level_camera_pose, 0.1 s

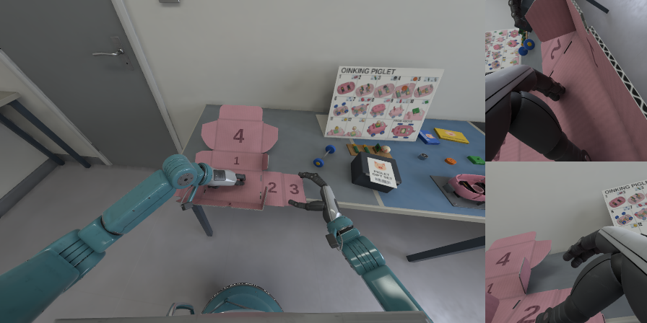R 181 462 275, -72 39 58, 43 -41 81, 81, tips 15 -2 124, 22 95 126, 4 95 125. L -60 511 323, -4 92 39, -99 2 -15, 96, tips 13 13 123, 21 -107 124, 5 -106 125. Base. Camera 1284, 0 76 65, 100 0 0
R545616319428539558543459581081t500500500i500500500m500500500 L485628331496592539401502485096t500500500i500500500m500500500 B500500500

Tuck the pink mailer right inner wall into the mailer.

R553620314430536562542451576082 L485631330496593537401502485090t512493502i502496498m499501500
